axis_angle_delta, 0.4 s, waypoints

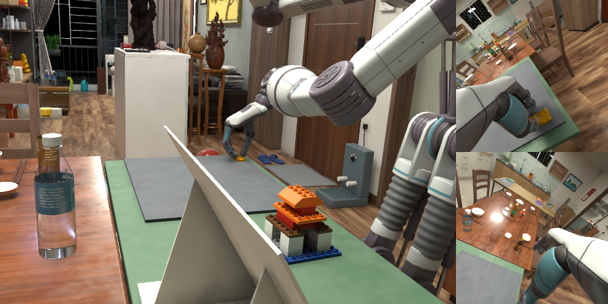R 640 -187 514, 0 0 -100, 100 0 0, 119, tips 21 -14 152, 30 130 154, 6 130 155. L 470 -300 37, -1 0 -100, -99 -15 1, 12, tips 21 -42 153, 33 -74 154, 9 -74 154. Camera 779 1088 398, -19 -95 -25, -98 18 5

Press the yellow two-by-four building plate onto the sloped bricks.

right position: 0.0 0.0 -0.1; rotation: 0.96 -0.15 -0.23 0.3
left position: 0.0 0.0 -0.3; rotation: -0.21 -0.05 0.98 0.4; gripper: 0.8; thumb: 0.0 -0.4 0.0; index: 0.0 0.2 0.0; middle: 0.0 0.3 0.0
